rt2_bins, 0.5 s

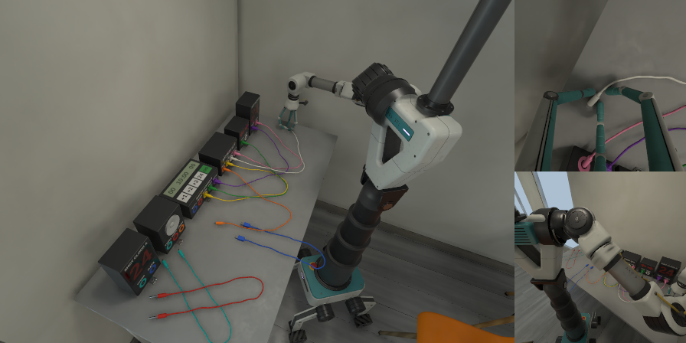R 79 -746 16, 4 -3 -100, 55 84 0, 24, tips 0 -18 199, 16 9 200, -16 10 200. Base. Camera 576 498 1029, -18 -66 -73, -98 22 4

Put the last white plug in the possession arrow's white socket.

0 128 128 127 128 128 128 238 128 133 128 123 126 128 133 125 128 128 128 128
